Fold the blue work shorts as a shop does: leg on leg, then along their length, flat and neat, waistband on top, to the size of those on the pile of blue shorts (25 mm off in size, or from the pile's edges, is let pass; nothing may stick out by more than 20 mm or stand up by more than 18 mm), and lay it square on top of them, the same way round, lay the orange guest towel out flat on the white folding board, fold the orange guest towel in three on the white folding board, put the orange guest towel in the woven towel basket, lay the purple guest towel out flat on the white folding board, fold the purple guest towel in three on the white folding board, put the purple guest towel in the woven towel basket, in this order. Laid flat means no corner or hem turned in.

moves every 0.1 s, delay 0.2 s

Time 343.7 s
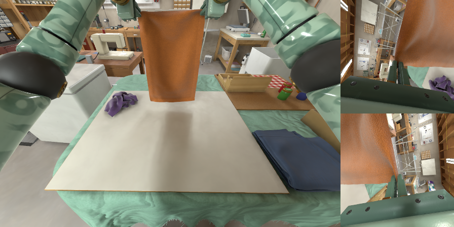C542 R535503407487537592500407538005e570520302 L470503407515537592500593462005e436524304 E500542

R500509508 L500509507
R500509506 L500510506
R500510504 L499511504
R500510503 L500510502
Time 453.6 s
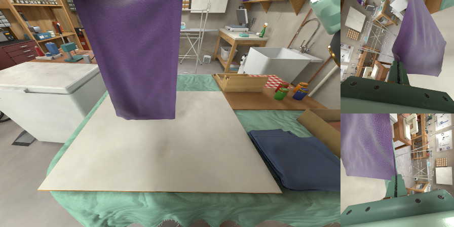C542 R507492364476555580493417555003e573505296 L444492357538551578507582443004e400529293 E500542

hold
hold
hold
hold
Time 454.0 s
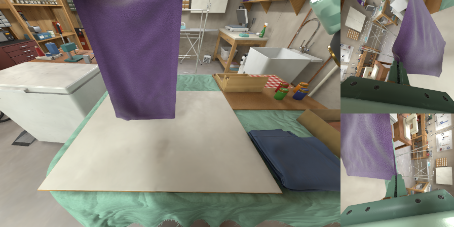C542 R507492364476555580493417555003e573505296 L444492357538551578507582443004e400529293 E500542

hold
hold
hold
hold
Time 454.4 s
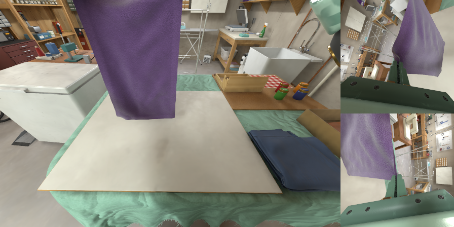C542 R507492364476555580493417555003e573505296 L444492357538551578507582443004e400529293 E500542

hold
R507499509501501500500 L507500511501500500500
R514499518502502500500 L514501523503501500500
R518500522503502500500 L517502528503501501500
R517501521503501500500 L515502526503501501500
R515500520503501500500 L514501524504501500500
